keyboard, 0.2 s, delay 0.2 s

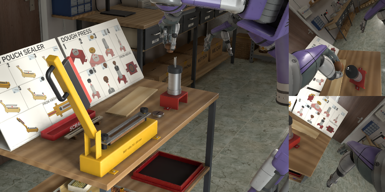R 322 563 1988, 0 100 0, -82 0 57, 96, tips 15 -12 123, 21 106 124, 4 106 125, -13 107 122. L 106 488 1796, 0 100 0, 26 0 -96, 32, tips 15 -23 124, 24 -70 126, 5 -70 125, -11 -43 56. Base. Camera 737, 0 36 93, 100 -1 0

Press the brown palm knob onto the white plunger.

L> d3 f6 w1 x15
